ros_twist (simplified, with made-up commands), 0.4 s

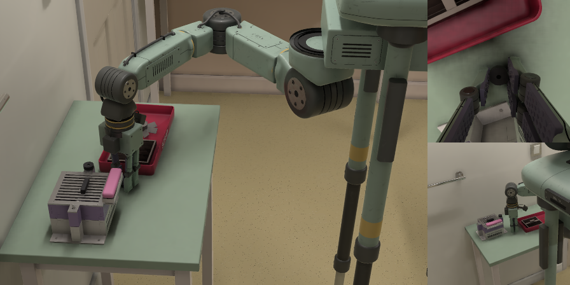R 649 18 754, 0 0 -100, -91 41 0, 21. Base. Camera 328 1284 1690, 8 -84 -54, -100 -9 0

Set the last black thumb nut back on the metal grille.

twist: {linear: {x: 0.000, y: 0.001, z: 0.028}, angular: {x: 0.00, y: 0.00, z: 0.05}}
gripper: {position: 0.015}
cmd_vel: {linear: {x: 0.000, y: 0.000}, angular: {z: 0.000}}
